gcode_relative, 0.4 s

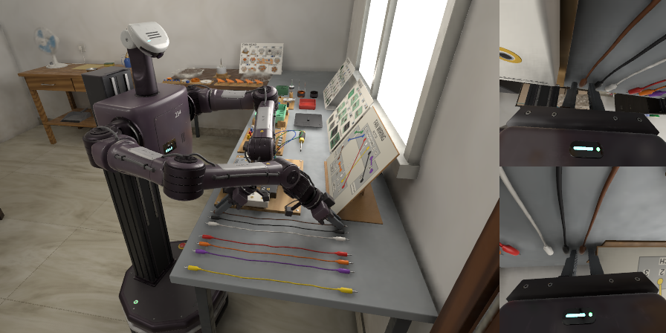R 717 33 20, 65 28 -71, -40 91 -1, 21. L 325 -52 21, -65 -28 -71, 40 -92 0, 21. Base. Camera 742 -743 657, -34 79 -50, 92 39 -1

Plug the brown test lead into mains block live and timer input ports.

T1 G91 G1 X-0.7 Y0.3 Z-3.4 A0.1 B0.1 C0.0 S0.0
T2 G91 G1 X0.2 Y-0.1 Z-4.9 A0.0 B0.0 C0.0 S0.0
